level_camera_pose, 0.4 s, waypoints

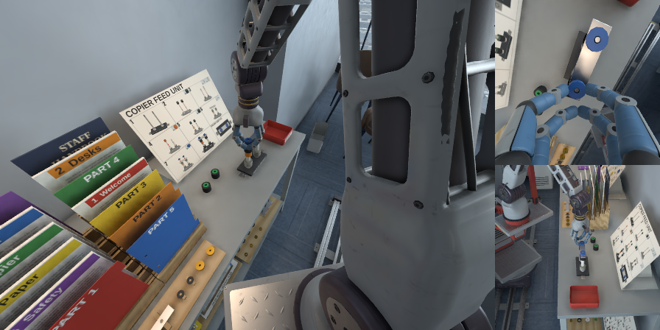R 1 421 494, -1 100 1, 99 1 -14, 20, tips 19 -19 146, 18 18 146, -18 6 142, -18 -6 142. Head -9 47. Camera 574, 0 73 68, 100 0 0
R500605374499600501599501486020t500500500i500500500m500500500r500500500 E500500

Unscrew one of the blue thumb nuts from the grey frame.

R504605375499600501574500568006t500505499i500493498m500505502r500495502 E499500
